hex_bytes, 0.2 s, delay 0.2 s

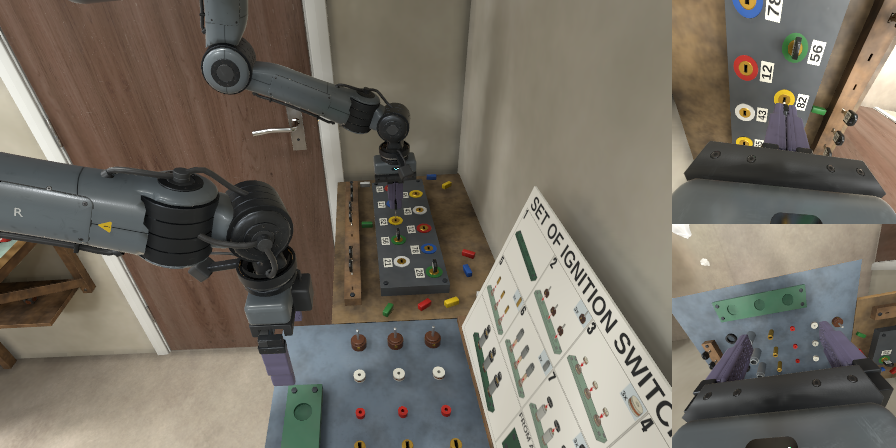R -113 467 369, 0 100 0, 2 0 100, 94. L 88 593 875, 0 100 0, -100 0 2, 6. Base. Camera 652, -6 59 80, 99 10 0

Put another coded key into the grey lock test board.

8008008008008008000007FE80088C800800800FFF800800800
